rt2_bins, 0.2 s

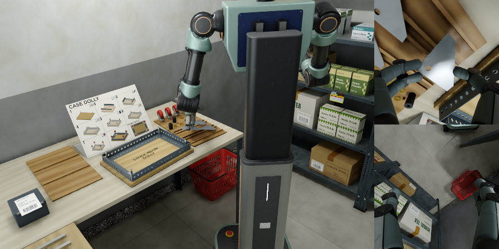R 514 -301 221, 0 0 -100, 0 100 0, 126, tips 0 -75 146, 12 74 147, -12 74 147. L 360 314 65, 0 0 -100, -98 21 0, 49, tips 0 35 132, 12 -31 131, -12 -30 130. Base. Camera -1214 288 895, 89 2 -46, 0 -100 -6

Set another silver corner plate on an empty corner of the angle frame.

0 128 128 128 128 128 128 0 128 128 128 128 128 128 128 128 128 109 157 136 129 128 158 187 128 128 128 128 128 128 128 128 128 128 128 128
